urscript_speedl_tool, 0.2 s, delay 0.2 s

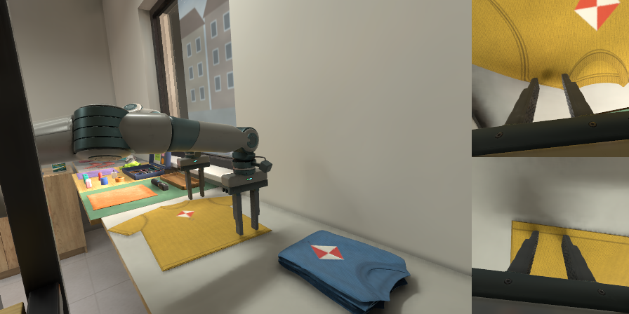R 14 325 670, -1 100 0, -85 -1 -52, 43. L -190 325 1004, 0 100 0, -85 0 -52, 43. Base. Camera 353, -1 17 99, 100 6 0

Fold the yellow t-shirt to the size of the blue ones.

speedl(in_tool([-0.003, 0.002, 0.022, 0.00, 0.00, 0.00]), a=5) # right
rq_move(169) # right
speedl(in_tool([0.012, -0.004, 0.021, 0.00, 0.00, 0.00]), a=5) # left
rq_move(169) # left
set_base([0.000, 0.000, 0.00])
